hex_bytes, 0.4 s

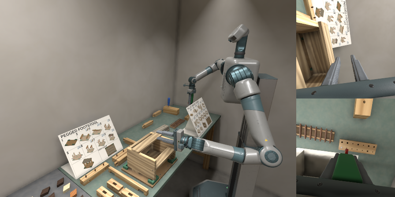R 478 621 1785, 0 100 0, 60 0 80, 42. L 75 562 975, -81 11 58, -8 -99 7, 34. Base. Camera 823, 0 31 95, 100 -1 0

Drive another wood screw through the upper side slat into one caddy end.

96E4577187B776D85CC0E7FF7FF805800800800BCE800800800
